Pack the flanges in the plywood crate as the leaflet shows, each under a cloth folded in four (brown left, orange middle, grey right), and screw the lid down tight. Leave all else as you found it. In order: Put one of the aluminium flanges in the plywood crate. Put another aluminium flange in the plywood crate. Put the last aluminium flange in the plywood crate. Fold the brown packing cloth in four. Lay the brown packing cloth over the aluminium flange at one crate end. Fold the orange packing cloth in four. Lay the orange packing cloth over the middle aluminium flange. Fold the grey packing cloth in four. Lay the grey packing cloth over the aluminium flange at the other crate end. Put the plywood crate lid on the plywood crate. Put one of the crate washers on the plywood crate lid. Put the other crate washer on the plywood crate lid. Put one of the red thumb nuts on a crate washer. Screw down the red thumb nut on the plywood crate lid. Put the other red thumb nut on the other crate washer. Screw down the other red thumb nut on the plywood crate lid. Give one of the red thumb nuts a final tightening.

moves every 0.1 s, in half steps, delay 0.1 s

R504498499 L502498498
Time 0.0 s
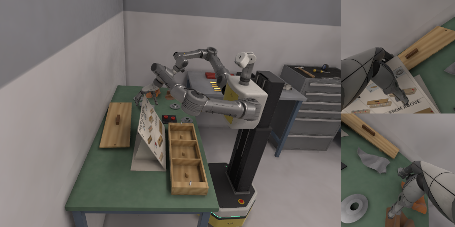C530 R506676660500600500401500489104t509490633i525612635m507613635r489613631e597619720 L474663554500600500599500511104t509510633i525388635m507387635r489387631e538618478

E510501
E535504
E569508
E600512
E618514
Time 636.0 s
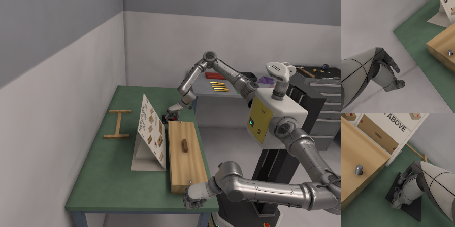C530 R518714581497600499401497486014t516530622i518573624m507547580r489543572e582611644 L538691389500600500600500502014t515471634i516428635m507453580r489457571e647635368

Rt500501500i500498500
Rt500504500i500495500
R502500504
Rt501504500i501495500
R502500502t501504500i501495500
hold
Rt500504501i500496501
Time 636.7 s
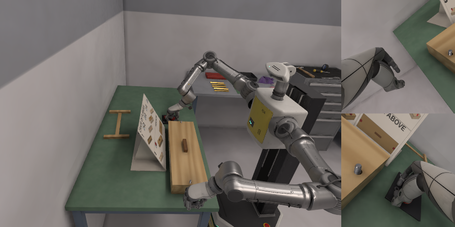C530 R518714582497600499401497487004t517536622i519565623m507547580r489543572e582611644 L538691389500600500600500502014t515471634i516428635m507453580r489457571e647635368

Rt501504501i500496501
Rt501504500i500496500
Rt501505500i501495500
Rt500502499i500498499
Rt501505498i501495498m500500498r500500498
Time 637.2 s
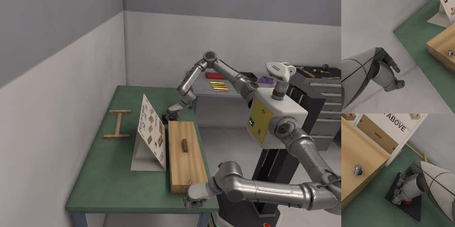C530 R518713582497600499401496487000t518539623i519562624m507547580r489543572e582611644 L538691389500600500600500502014t515471634i516428635m507453580r489457571e647635368

Rt501506497m500500496r500500497
Rt501506498i501494498r500500497
Rm500500497r500500497
Rm500500497r500500497
hold
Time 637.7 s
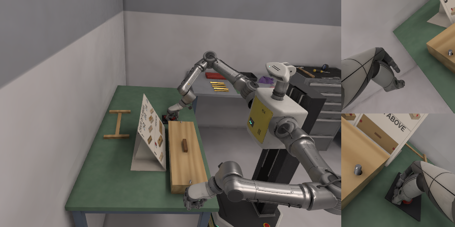C530 R518713582497600499401497487000t518539623i519562624m507547575r489543567e582611644 L538691389500600500600500502014t515471634i516428635m507453580r489457571e647635368

Rm500500497r500500497
hold
Rm500500497r500501497
hold
hold
R502492502m500501499r500502499
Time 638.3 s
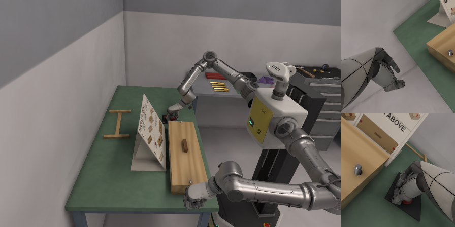C530 R518713582497600499401497487000t518539623i519562624m507547570r489544563e582611644 L538691389500600500600500502014t515471634i516428635m507453580r489457571e647635368

R502486502
R502482500t501505498i501495497
R502480500t500504499i500496498m500500501r500500501
R502478500m500500502r500499502
R502480502m500500503
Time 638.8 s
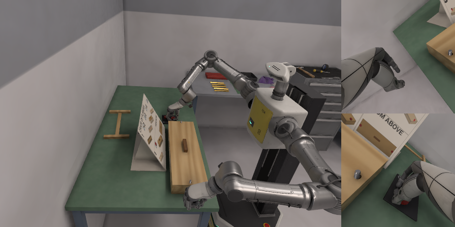C530 R518709582497600499401497486000t518539623i519563624m507548571r489546563e584608645 L538690389500600500600500502014t515471634i516428635m507453580r489457571e647635368

R502482502i501496498r500499502
R500480502
R500480502
R502482502
R502488502
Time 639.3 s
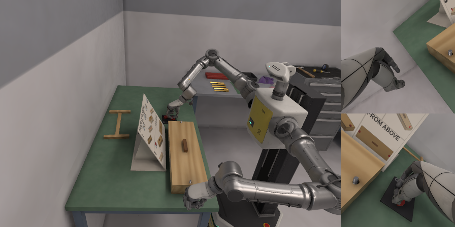C530 R517704582497600499401497487000t518539623i519562624m507548573r489545565e586606646 L538691389500600500600500502014t515471634i516428635m507453580r489457571e647635368

hold
hold
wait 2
R506490496
R508476493
R511460487
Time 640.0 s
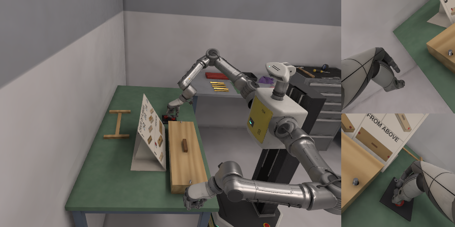C530 R518702581497600499401497486000t518539623i519562624m507548573r489545565e587605646 L538691389500600500600500502014t515471634i516428635m507453580r489457571e647635368

R513450481500502500500
R515444477500504500500e507470490
R518444473
R516454465500500500500
R517466459500496500500
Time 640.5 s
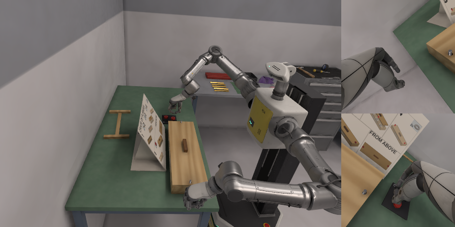C530 R521689575496600499401496488000t518539623i519562624m507548573r489545565e589599644 L538691389500600500600500502014t515471634i516428635m507453580r489457571e647635367

R515480449500494500500
R514490441500492500500
R512494435500492500500e465486454
R514494435500492500500e465486450
R514494435500490500500e467488452
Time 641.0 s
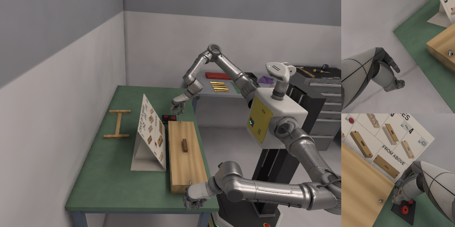C530 R525685559496600499402496483000t518539623i519562624m507548573r489545565e582595634 L538691389500600500600500502014t515471634i516428635m507453580r489457571e647635368

R514496437500490500500
R514496437498492500500
R514496437498492500500
R514496437500490500500
R516496437500490500500
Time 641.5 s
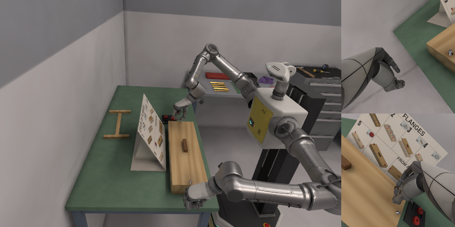C530 R528684541497600499403497474000t518539623i519562624m507548573r489545565e574593622 L538691389500600500600500502014t515471634i516428635m507453580r489457571e647635368

R514494437498492500500e475492444
R514494437498492500500
R514494437498490502500
R514496437500490502500
R514496437500492500500
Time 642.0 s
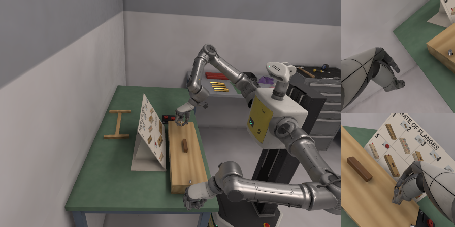C530 R531683523497600499406496466000t518539623i519562624m507548573r489545565e568591607 L538691389500600500600500502014t515471634i516428635m507453580r489457571e647635368

R514494437498492500500
R514494437498492500500e488498443
R514494437498492500500
R514494437498490502500
R512496437500490502500
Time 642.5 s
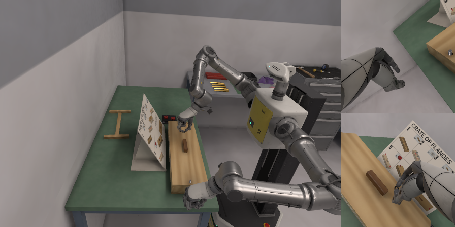C530 R534682505497600498409497459000t518539623i519562624m507548573r489545565e564591592 L538691389500600500600500502014t515471634i516428635m507453580r489457571e647635368

R510498436500492500500
R508498436498492500500
R506498436498490500500
R506500436498490500500
R506500436498492502500
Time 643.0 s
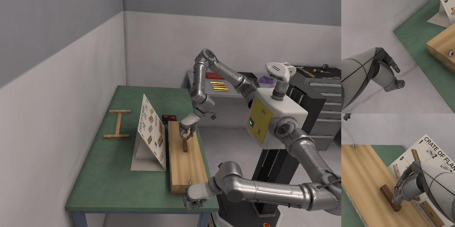C530 R536682487497600499413497451000t518539623i519562624m507548573r489545565e561593578 L538691389500600500600500502014t515471634i516428635m507453580r489457571e647635368

R506500436498492502500e496512440
R506500436498492500500
R506500436500490500500
R506500436500490502500
R506498436498492502500t501505498
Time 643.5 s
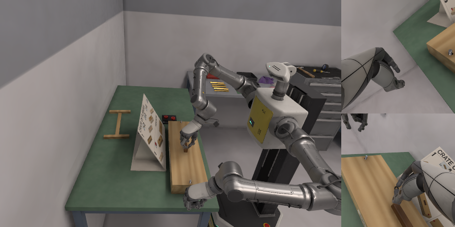C530 R537683469498600499417497444000t518539623i519562624m507548573r489545565e561597563 L538691389500600500600500502014t515471634i516428635m507453580r489457571e647635368

R506498436498492502500i500495498r500500499
R504500436498492500500t501506498m500500499
R504500436498490500500i501494497m500500498r500501498
R506500436498490502500
R506500436498492502500t501506498m500500498
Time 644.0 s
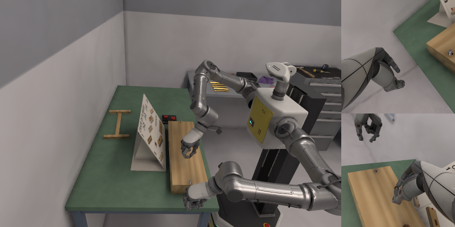C530 R537683451498600498422497437000t518539623i519563624m507548571r489545563e561604549 L538691389500600500600500502014t515471634i516428635m507453580r489457571e647635368

R506500436498492502500r500500499
R506504438498492500500
R506510442498492500500
R505520450498492502500
R504528460
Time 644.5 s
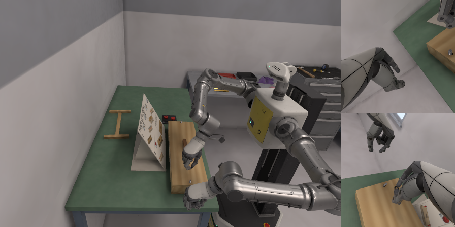C530 R539685434498600498427497432000t518539623i519563624m507548570r489546562e564612536 L538691389500600500600500502014t515471634i516428635m507453580r489457571e647635368

R504528474498498502500
R503522484
R502510494i501495498
Rt501504498i501496498m500500501r500500501
R504498502m500500502r500500502
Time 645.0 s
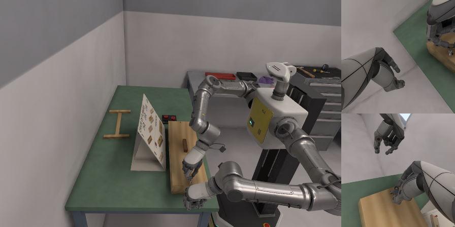C530 R539691428497600498428496431000t518539623i519563624m507548570r489545562e565617531 L538691389500600500600500502014t515471634i516428635m507453580r489457571e647635368

Rm500500503r500499502
Rr500499502
hold
hold
R502498504
R502500504500498500500
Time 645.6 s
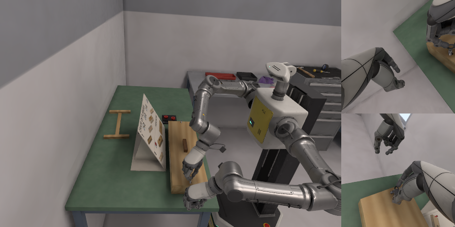C530 R539691428497600497428496431000t518539622i519563624m507548573r489544565e565617531 L538691389500600500600500502014t515471634i516428635m507453580r489457571e647635368

R502504502500498498500
R500504502502500498500
R500504502502500498500
R502506504502500498500
R502506504502500498500
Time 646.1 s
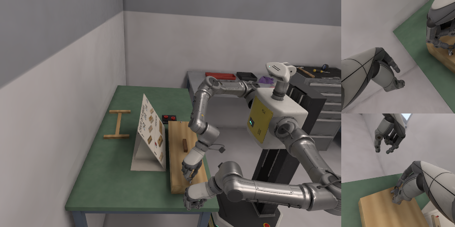C530 R539692428499600499429498430000t518539622i519563624m507548573r489544565e565619531 L538691389500600500600500502014t515471634i516428635m507453580r489457571e647635368

R500506504502500498500
hold
R502502502500500498500
hold
hold
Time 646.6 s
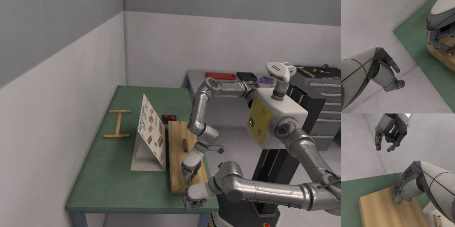C530 R539694428501600500429501430000t518539622i519563624m507548573r489544565e565620531 L538691389500600500600500502014t515471634i516428635m507453580r489457571e647635368

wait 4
R502500504
hold
R502500502
R502500502
R504502502
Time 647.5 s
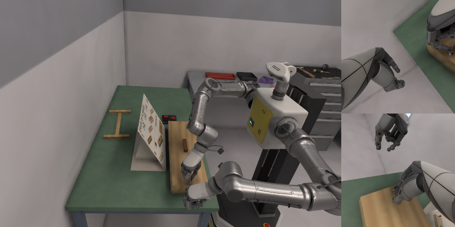C530 R539695428501600500429501430000t518539622i519563624m507548573r489544565e565621531 L538691389500600500600500502014t515471634i516428635m507453580r489457571e647635368

hold
R502500502
R502502502
hold
R502500502
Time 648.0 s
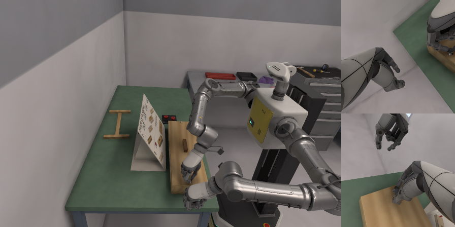C530 R539696428501600500429501430000t518539622i519563624m507548573r489544565e565621530 L538691389500600500600500502014t515471634i516428635m507453580r489457571e647635368

R502500504
hold
R502500502
hold
R504498502
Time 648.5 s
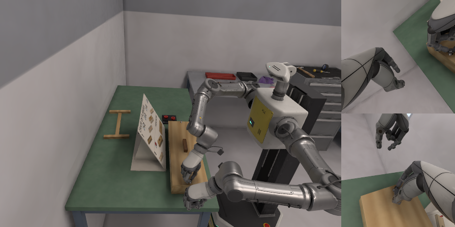C530 R539696428501600500429501430000t518539622i519563624m507548573r489544565e564622530 L538691389500600500600500502014t515471634i516428635m507453580r489457571e647635368

hold
hold
hold
Rt500502500i500497499
Rt500501500i500499500
Rt500499500i500501500
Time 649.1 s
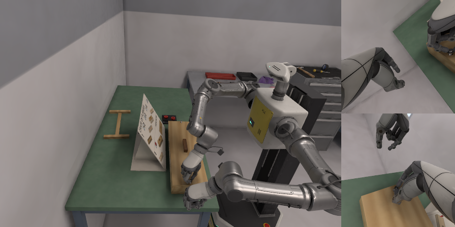C530 R539696428501600500429501430000t518539623i519563624m507548573r489544565e564621530 L538691389500600500600500502014t515471634i516428635m507453580r489457571e647635368

hold
Rt500498500i500502500
Rt499496500i499504500m500500502r500499503
Rm500499505r500499504
Rm500499506r500499505
